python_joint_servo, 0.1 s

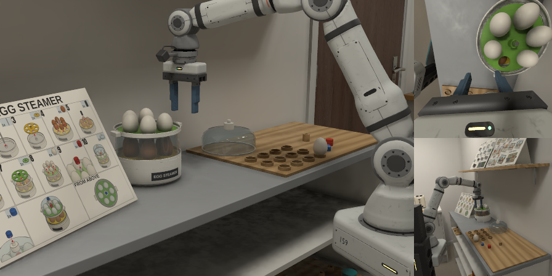R joints 50 23 82 0 75 -83, 418 -428 193, 0 0 -100, 55 -84 0, 54. Torso joints 433. Base. Camera 998 974 477, -41 -88 -24, -91 42 0
arm.servo_j([0.875, 0.400, 1.435, 0.002, 1.304, -1.454])
arm.gripper.move(0.054)
torso.move(0.433)
base.move(0.000, 0.000, 0.000)

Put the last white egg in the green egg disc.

arm.servo_j([0.952, 0.321, 1.580, 0.000, 1.242, -1.380])
